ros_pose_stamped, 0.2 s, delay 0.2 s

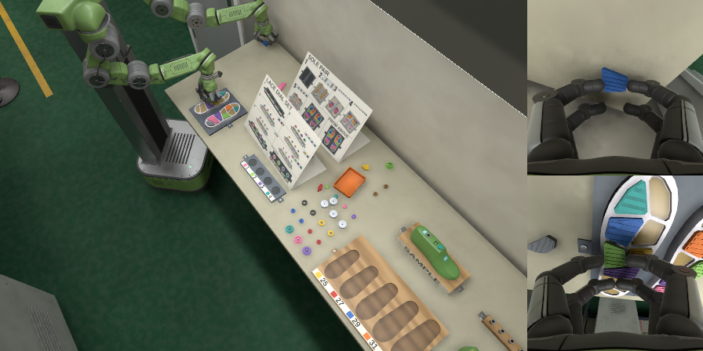R 386 -79 34, -11 -17 -98, 84 -54 0, 25, tips 18 -21 131, 18 20 131, -18 8 131, -18 -8 132. L 600 384 7, 6 19 -98, -95 32 0, 27, tips 18 22 131, 18 -21 131, -18 -20 131, -18 20 131. Base. Camera 996 -1274 1593, -15 46 -88, 98 17 -8
right_pose: {position: {x: 0.3856, y: -0.0789, z: 0.0338}, orientation: {x: 0.872, y: 0.479, z: -0.089, w: 0.048}}
right_gripper: {position: 0.0252}
right_thumb: {thumb_x: 0.0184, thumb_y: -0.0208, thumb_z: 0.1313}
right_index: {index_x: 0.0184, index_y: 0.0204, index_z: 0.1312}
right_middle: {middle_x: -0.0184, middle_y: 0.0079, middle_z: 0.1314}
right_ring: {ring_x: -0.0184, ring_y: -0.0077, ring_z: 0.1315}
left_pose: {position: {x: 0.6002, y: 0.3836, z: 0.0074}, orientation: {x: -0.581, y: 0.808, z: 0.058, w: 0.081}}
left_gripper: {position: 0.0269}
left_thumb: {thumb_x: 0.0184, thumb_y: 0.0216, thumb_z: 0.1312}
left_index: {index_x: 0.0184, index_y: -0.0213, index_z: 0.1312}
left_middle: {middle_x: -0.0184, middle_y: -0.0197, middle_z: 0.1309}
left_ring: {ring_x: -0.0184, ring_y: 0.0199, ring_z: 0.1308}
base: {forward: 0.0000, left: 0.0000, turn_left: 0.000}

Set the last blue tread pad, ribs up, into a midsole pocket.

right_pose: {position: {x: 0.3855, y: -0.0785, z: 0.0385}, orientation: {x: 0.872, y: 0.479, z: -0.089, w: 0.048}}
right_gripper: {position: 0.0386}
right_thumb: {thumb_x: 0.0184, thumb_y: -0.0255, thumb_z: 0.1303}
right_index: {index_x: 0.0184, index_y: 0.0281, index_z: 0.1308}
right_middle: {middle_x: -0.0184, middle_y: 0.0239, middle_z: 0.1305}
right_ring: {ring_x: -0.0184, ring_y: -0.0237, ring_z: 0.1306}
left_pose: {position: {x: 0.5999, y: 0.3839, z: 0.0076}, orientation: {x: -0.577, y: 0.810, z: 0.058, w: 0.080}}
left_gripper: {position: 0.0294}
left_thumb: {thumb_x: 0.0184, thumb_y: 0.0246, thumb_z: 0.1307}
left_index: {index_x: 0.0184, index_y: -0.0213, index_z: 0.1302}
left_middle: {middle_x: -0.0184, middle_y: -0.0117, middle_z: 0.1309}
left_ring: {ring_x: -0.0184, ring_y: 0.0119, ring_z: 0.1308}
